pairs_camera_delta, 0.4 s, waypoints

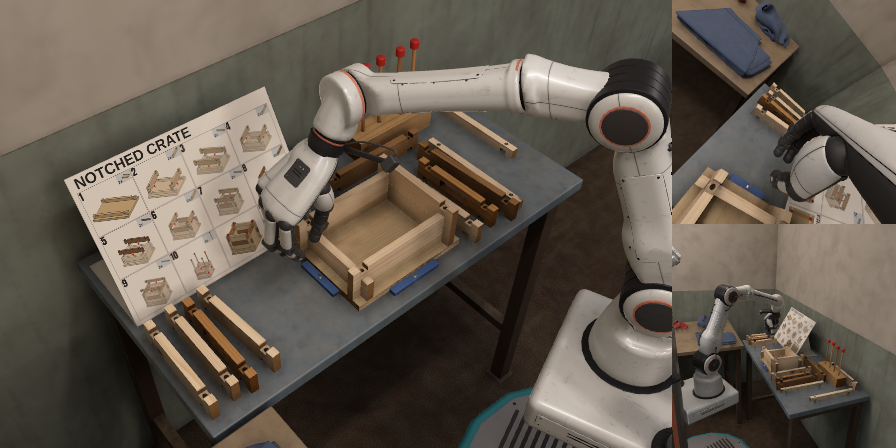R -56 31 1330, 4 57 82, -76 54 -35, 23, tips 22 44 176, 34 88 178, 9 89 178, -14 57 94, -30 56 84. Base. Camera 1925, 0 -69 -72

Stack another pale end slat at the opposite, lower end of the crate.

position x=-109 y=+81 z=-53 rotation rx=+4.3 ry=+0.9 rz=-0.2 grip=+1 thumb thumb_x=+0 thumb_y=+0 thumb_z=+0 index index_x=+0 index_y=+0 index_z=+0 middle middle_x=+0 middle_y=+0 middle_z=+0 ring ring_x=+0 ring_y=+1 ring_z=+0 little little_x=+0 little_y=+0 little_z=+0 | base forward=+0 left=+0 turn_left=+0.0
